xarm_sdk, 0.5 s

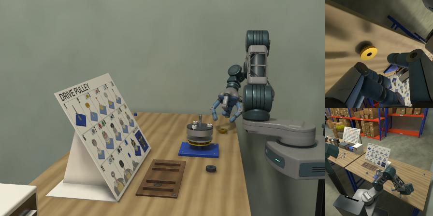R 286 -260 70, 39 59 -71, 39 59 71, 0, tips 0 16 132, 36 0 157, 0 -21 98, -37 0 157. Base. Camera 776 1394 473, -12 -97 -21, -99 12 1
arm.set_servo_cartesian([286.2, -259.8, 69.6, 135.0, 0.0, 146.8])
arm.set_gripper_position(0)
arm.move_thumb(0.0, 16.2, 132.4)
arm.move_index(36.4, 0.0, 157.2)
arm.move_middle(0.0, -21.2, 97.6)
arm.move_ring(-36.9, 0.0, 157.4)
base.move(0.0, 0.0, 0.0)

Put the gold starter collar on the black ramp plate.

arm.set_servo_cartesian([285.6, -262.0, 27.8, 135.6, -0.2, 146.8])
arm.move_thumb(0.0, 27.4, 121.7)
arm.move_index(36.5, 0.0, 157.1)
arm.move_middle(0.0, -23.3, 97.8)
arm.move_ring(-36.7, 0.0, 157.2)
